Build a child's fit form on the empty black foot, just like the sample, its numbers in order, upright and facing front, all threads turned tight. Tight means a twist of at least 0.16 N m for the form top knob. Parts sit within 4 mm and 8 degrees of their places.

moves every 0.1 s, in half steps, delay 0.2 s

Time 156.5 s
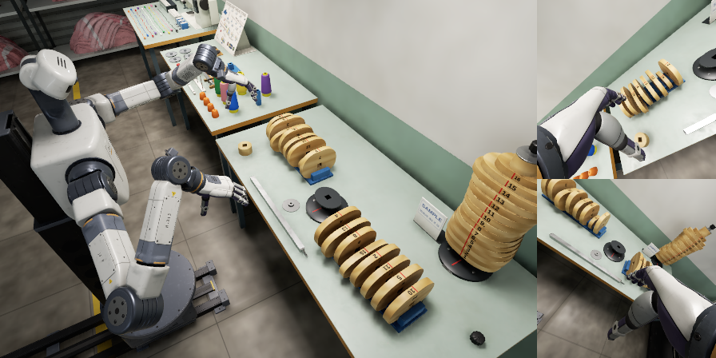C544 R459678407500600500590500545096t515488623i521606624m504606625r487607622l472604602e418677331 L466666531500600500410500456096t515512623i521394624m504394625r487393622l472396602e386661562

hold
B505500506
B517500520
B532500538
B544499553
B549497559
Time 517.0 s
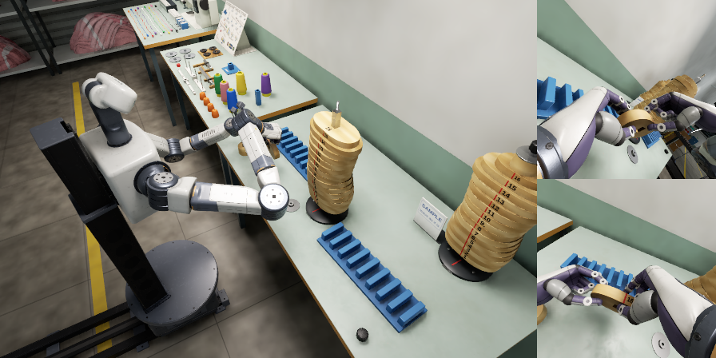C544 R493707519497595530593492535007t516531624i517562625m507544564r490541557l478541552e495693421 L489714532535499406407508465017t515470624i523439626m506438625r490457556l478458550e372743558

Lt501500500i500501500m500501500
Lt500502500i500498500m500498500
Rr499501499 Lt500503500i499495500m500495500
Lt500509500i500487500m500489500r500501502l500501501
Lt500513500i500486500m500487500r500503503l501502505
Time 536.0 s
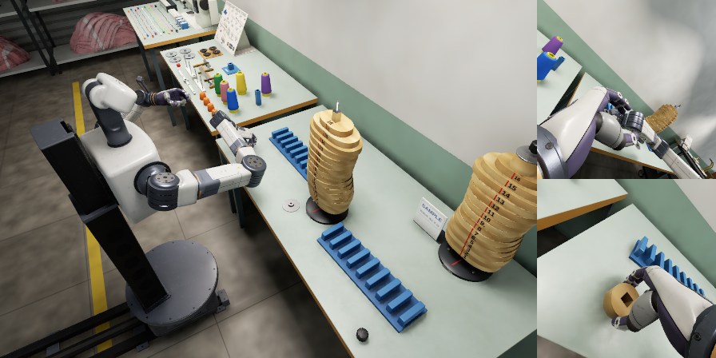C544 R460745563500600500587500549062t515507625i524583625m506583625r490540558l479540553e475707476 L395683570565499424424508435045t515483625i523424626m506423625r490460566l479461559e288734555

R499458498e498460501 L500458500e500460500
R500450500e500454503 L500450500e500454503
R500444500m500489498r500501499l500501499e500450503 L500446500e499450506
R500448500e500452503 L500448500e498452504
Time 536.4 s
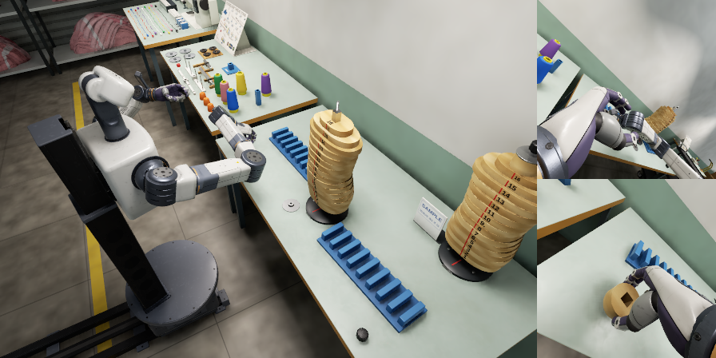C544 R460737563500600500587500549062t515507625i524583625m506583625r490541557l478541552e475698476 L395675570565499424424508435045t515483625i523424626m506423625r490460566l479461559e288725555

R500454500e500454503 L500454500e498456501
R500462500e498458501 L500462500e500460497
R500458500e498458501 L500458500e499458498
R500456500e498456501 L500456500e500456500
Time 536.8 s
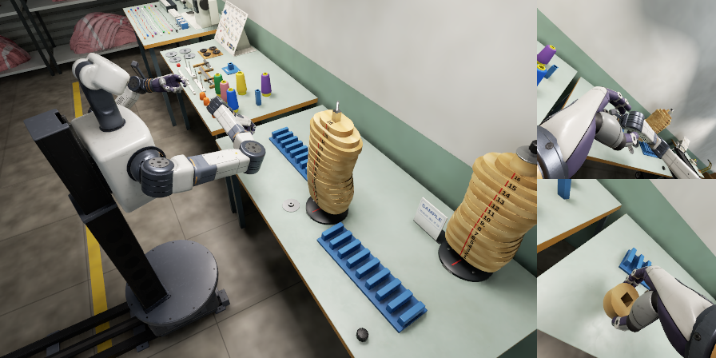C544 R460726563500600500587500549062t515507625i524583625m506583625r490542556l478542551e475688476 L395664570565499424424508435045t515483625i523424626m506423625r490460566l479461559e288715556

R500456500e500454503 L499456498e500458500
R500460500e500458500 L500462500e500462497
R500458500e498458501 L500458500e500458500
R500458500e498458501 L500458500e500458500
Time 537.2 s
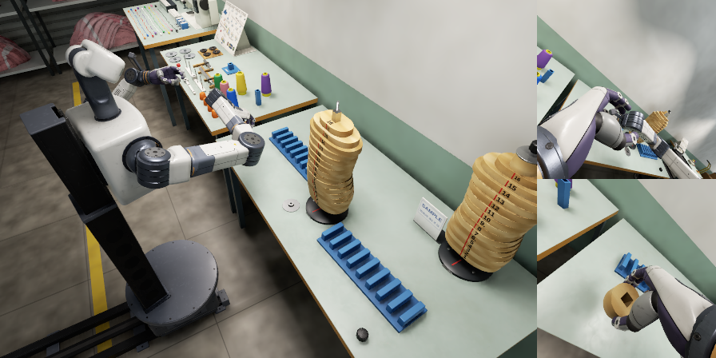C544 R460717563500600500587500549062t515507625i524583625m506583625r490542556l478542551e475678476 L395655569565499424424508435045t515483625i523424626m506423625r490460566l479461559e288706556

R500460500e498458501 L500460500e499460498
R500458500e498458501 L500458500e500458500
R500456500e500456500 L500456500e500456500
R499456498e500456500 L500458500e500458500
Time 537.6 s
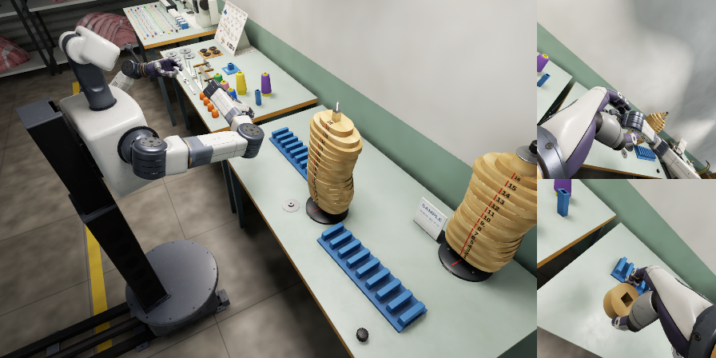C544 R460708563500600500587500549062t515507625i524583625m506583625r490542556l478542551e475669476 L395646570565499424424508435045t515483625i523424626m506423625r490460566l479461559e288696556

R499460498e500458500 L500462500e500460497
R500468500e497462500 L500468500e500464493
R500480500e497472500 L500478500e500474493
R500490500 L500490500
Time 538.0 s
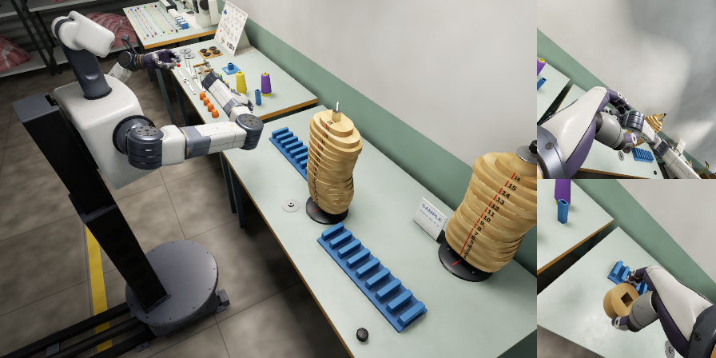C544 R459699563500600500587500549062t515507625i524583625m506583625r490542556l478542551e475660476 L395637570565499424424508435045t515483625i523424626m506423625r490460566l479461559e288687555

hold
hold
hold
hold
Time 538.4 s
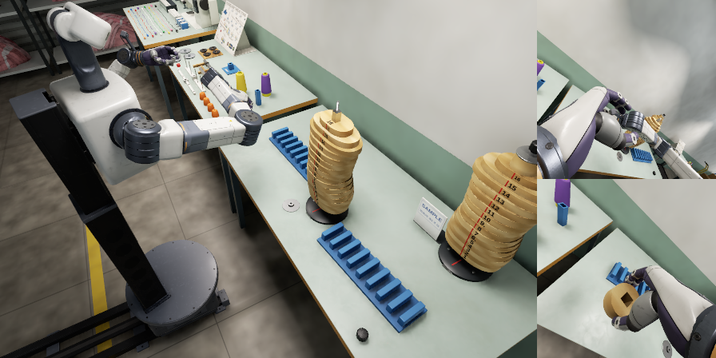C544 R460697563500600500587500549062t515507625i524583625m506583625r490542556l478542551e475659476 L395635570565499424424508435045t515483625i523424626m506423625r490460566l479461559e288686555

R502486499499498498500
R507472495
R520456486499496498500
R533444474497494500500
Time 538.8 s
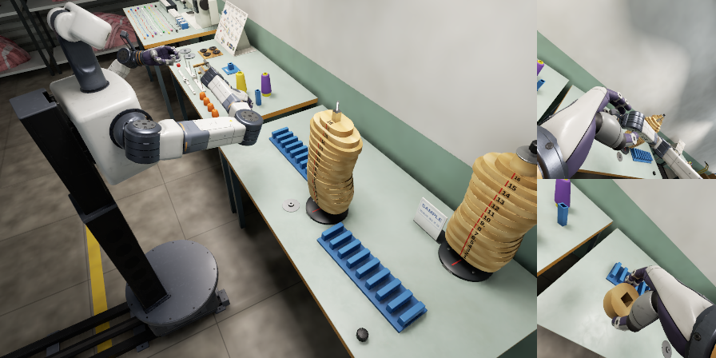C544 R460695562500600500587500550062t515507625i524583625m506583625r490542556l478542551e476657476 L395635570565499424424508435045t515483625i523424626m506423625r490460566l479461559e288686555

R549436462497492500500
R560432453496492498500
R568436447496492498500e543460443
R571440444496492498500
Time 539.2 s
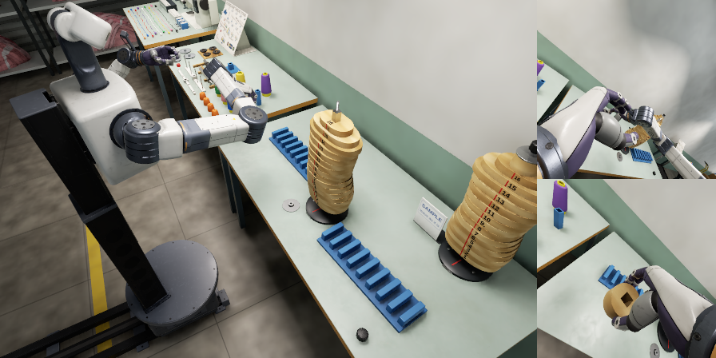C544 R468683556501600498584500554062t515507625i524583625m506583625r490542556l478542551e483651468 L395635570565499424424508435045t515483625i523424626m506423625r490460566l479461559e288686555

R573442443496492498500
R573444443496492498500
R574444442496492498500
R574446442498492497500
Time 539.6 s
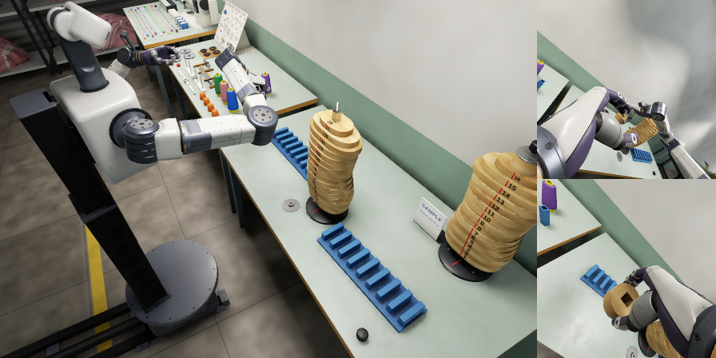C544 R484670544503600495581500559062t515507625i524583625m506583625r490542556l478542551e491644454 L395635570565499424424508435045t515483625i523424626m506423625r490460566l479461559e288686554

R574446442499490498500e520470434
R574448442499490498500e517468431
R577446443499490498500
R576446441499490498500
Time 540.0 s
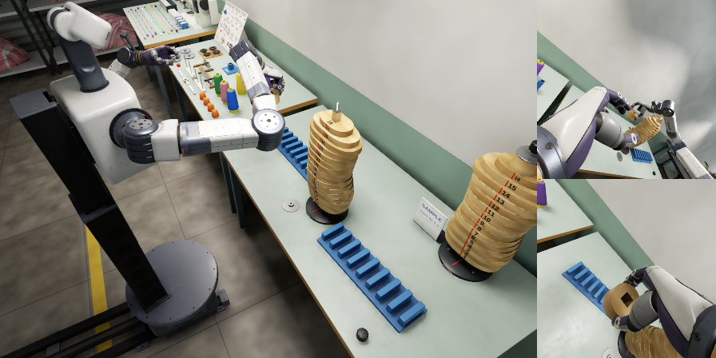C544 R500659531505600494577500564062t515507625i524583625m506583625r490542556l478542551e495638439 L395635570565499424424508435045t515483625i523424626m506423625r490460566l479461559e288686555

R574446442502490499500
R574448442503492500500
R575446439503492500500
R573446441503490500500
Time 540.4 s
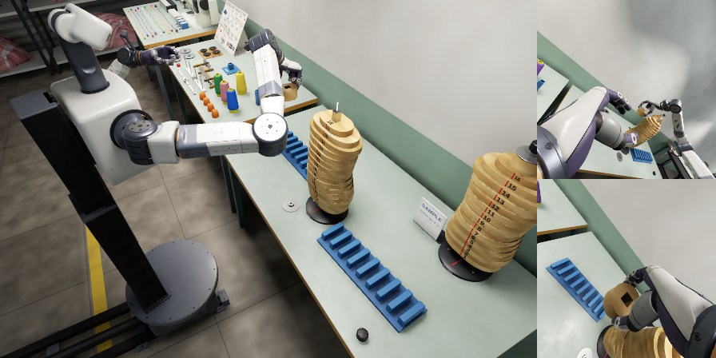C544 R516647518506600495572499570062t515507625i524583625m506583625r490542556l478542551e496634427 L395635570565499424424508435045t515483625i523424626m506423625r490460566l479461559e288686555

R575448439503492500500
R574450438501494502500e498474470
R574450435501494502500
R570450433503494500500
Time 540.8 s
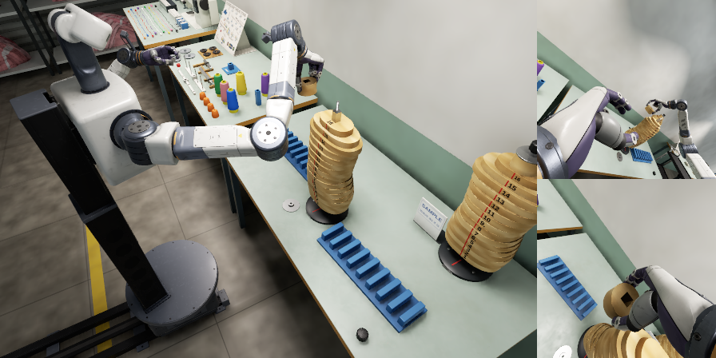C544 R532636505506600497567498574062t515507625i524583625m506583625r490542556l478542551e496630419 L395635570565499424424508435045t515483625i523424626m506423625r490460566l479461559e288686555

R569454428502494503500
R568456427502496503500
R560462423502496503500
R553468416502498503500
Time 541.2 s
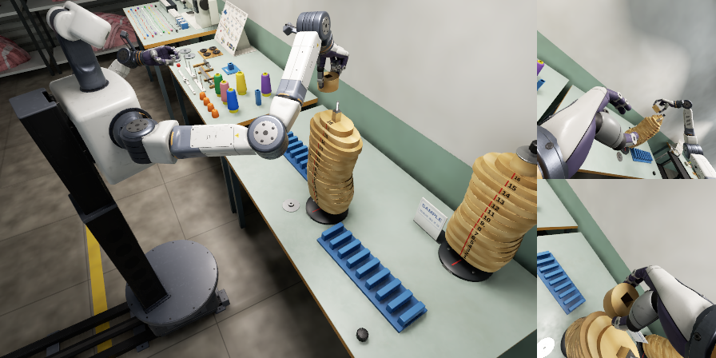C544 R547625490503600499564499577062t515507625i524583625m506583625r490542556l478542551e495625416 L395635570565499424424508435045t515483625i523424626m506423625r490460566l479461559e288686554

R535480418
R518494428498500501500
R503502449498500501500
R495504469
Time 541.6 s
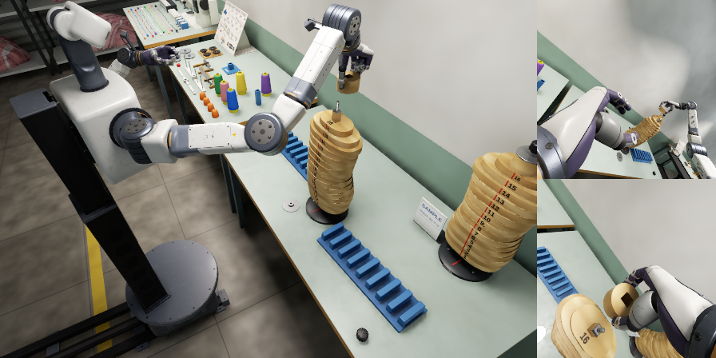C544 R557620473501600500563499578062t515507625i524583625m506583625r490542556l478542551e494622411 L395635570565499424424508435045t515483625i523424626m506423625r490460566l479461559e288686554

R493504487
R498502497
hold
hold
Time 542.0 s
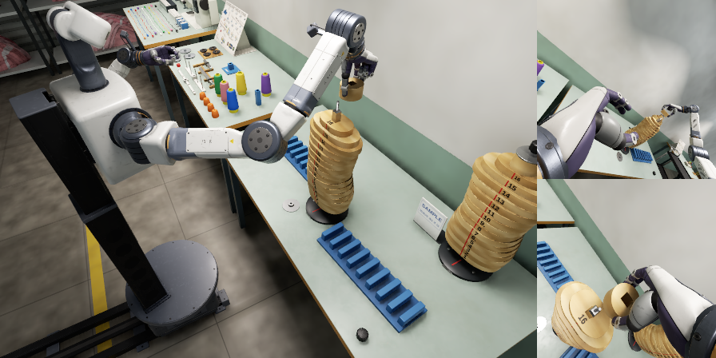C544 R556620467501600500563499578062t515507625i524583625m506583625r490542556l478542551e494624407 L395635569565499424424508435045t515483625i523424626m506423625r490460566l479461559e288686554

hold
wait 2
R487500499
R474500499501500502500
R468502496e493506473
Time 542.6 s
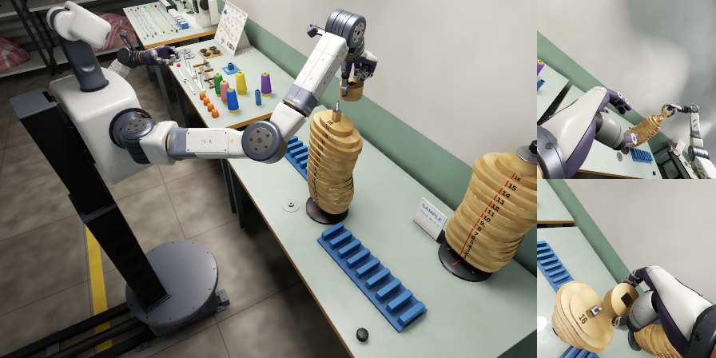C544 R555621467501600500563500578062t515507625i524583625m506583625r490542556l478542551e494624407 L395635570565499424424508435045t515483625i523424626m506423625r490460566l479461559e288686554

R465502496500500503500
R473504497
R484508502
R494510502
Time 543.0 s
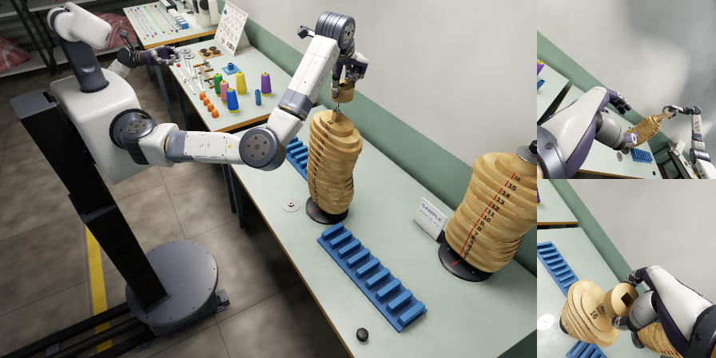C544 R549621466499600500563500578062t515507625i524583625m506583625r490542556l478542551e492625402 L395635569565499424424508435045t515483625i523424626m506423625r490460566l479461559e288686555

R499510498501500502500
R499510498
R500510500
R500510500
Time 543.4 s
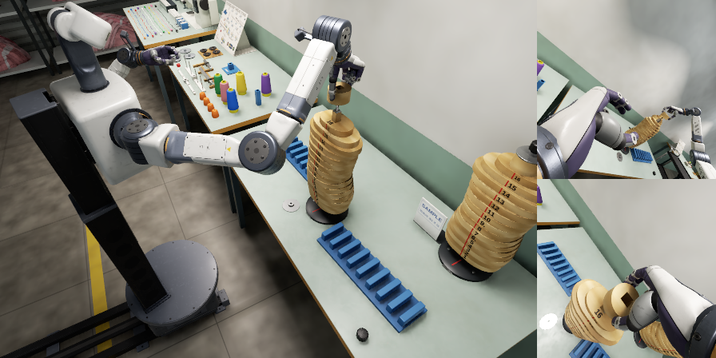C544 R548624466499600500563501578062t515507625i524583625m506583625r490542556l478542551e492627400 L395635570565499424424508435045t515483625i523424626m506423625r490460566l479461559e288686555

R500514500
R500522500
R500528500
R500534500
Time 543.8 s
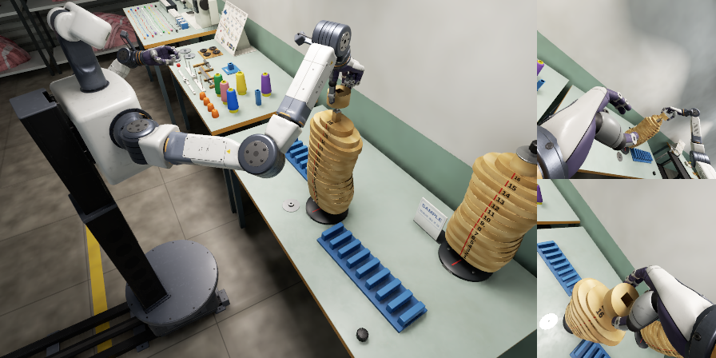C544 R548627466499600500563501578062t515507625i524583625m506583625r490542556l478542551e492629399 L395635570565499424424508435045t515483625i523424626m506423625r490460566l479461559e288686555

R500538500
R500536500
R500530500
R500526500
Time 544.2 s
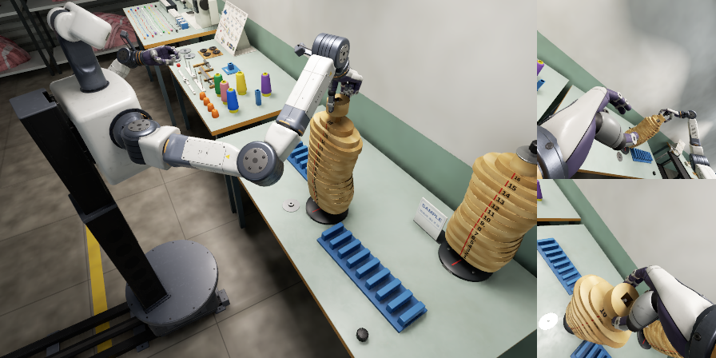C544 R548635466499600500563501578062t515507625i524583625m506583625r490542556l478542551e490632395 L395635570565499424424508435045t515483625i523424626m506423625r490460566l479461559e288686555

R500524500
R499520498i498488499m501489498r499501499
R500516500
R500510500
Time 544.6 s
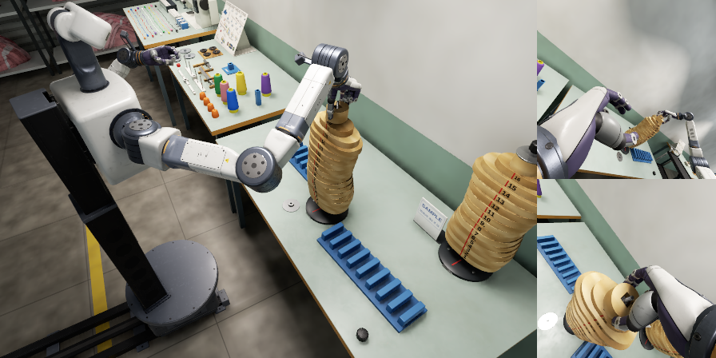C544 R548640466499600500563501578062t515507625i524583625m507583625r490542556l478542551e490634393 L395635570565499424424508435045t515483625i523424626m506423625r490460566l479461559e288686555

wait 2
Rt500517499i499491499m500492498
Rt500506500i499497500m500497500
Rt500499500i500501500m500501500
Rt500497500i500503500m500503500
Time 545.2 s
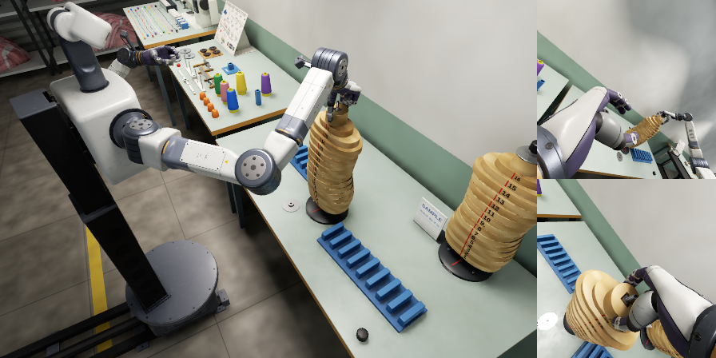C544 R548641466499600500563500578064t515505624i524584625m507584625r489543556l478542551e489634393 L395635570565499424424508435045t515483625i523424626m506423625r490460566l479461559e288686555

Rt500496500i500505500m500505500
Rt500493500i500509500m500509500r500498504l501498502
Rt500497500i500507500m499507500r500499503l501497503
Rr500498506l500499504
Rt500502500l500500503
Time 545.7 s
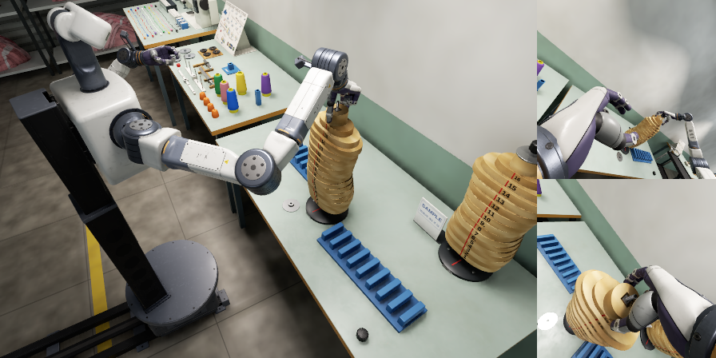C544 R548641466499600500563501578079t515499625i524592625m507593625r490541558l478540553e489634393 L395635570565499424424508435045t515483625i523424626m506423625r490460566l479461559e288686555

hold
R500498500r500500502l501500502
R500490500r500500502
R500478500r500500502l501500502
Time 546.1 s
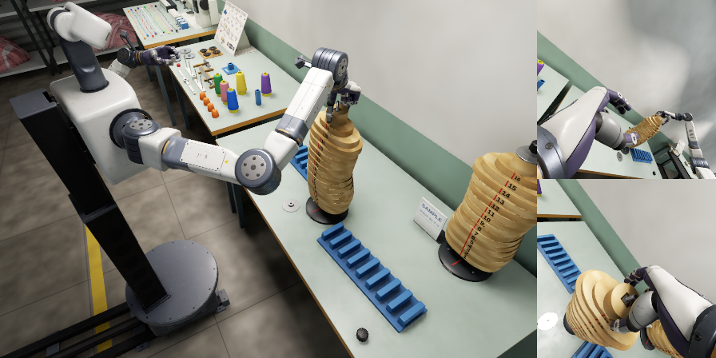C544 R548641466499600500563501578078t515500625i524593625m506593625r490540563l478540556e489634393 L395635570565499424424508435045t515483625i523424626m506423625r490460566l479461559e288686555

R500470500r500500502
R500466500r500500502l500500502
R500464500
R498464501
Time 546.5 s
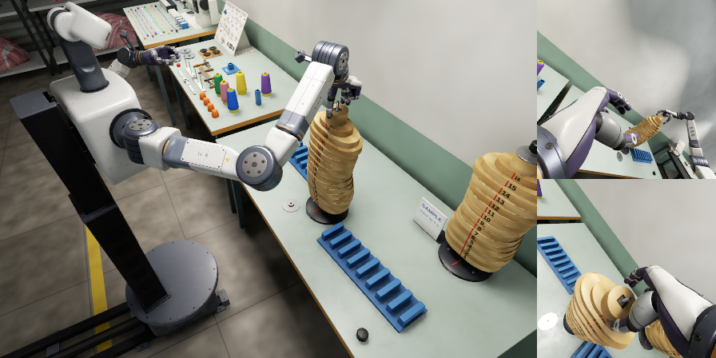C544 R548635466499600500563501578078t515501625i524593625m506593625r490540565l479539558e490632395 L395635570565499424424508435045t515483625i523424626m506423625r490460566l479461559e288686555

R488460501500502500500e501478504
R475460503502506499500e500482500
R453476506504508499500e493498483
R433500509504510499500e486510463
